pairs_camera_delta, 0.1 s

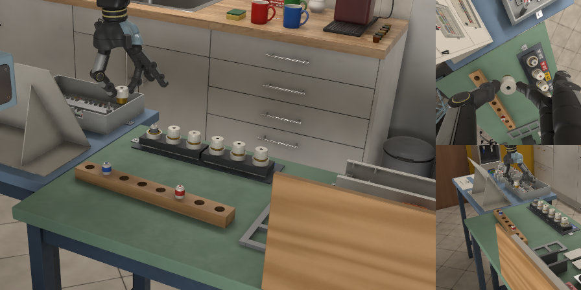R -244 -146 1554, 1 89 46, 82 -27 50, 28, tips 0 -27 175, 30 102 174, 0 24 177, -30 105 172. Camera 742, 5 -90 -43

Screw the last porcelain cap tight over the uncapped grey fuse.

position x=+26 y=-6 z=+28 rotation rx=+1.5 ry=-19.6 rz=-8.8 grip=-15 thumb thumb_x=+0 thumb_y=+11 thumb_z=-4 index index_x=+0 index_y=+6 index_z=-4 middle middle_x=+0 middle_y=-17 middle_z=-6 ring ring_x=+0 ring_y=+0 ring_z=+0
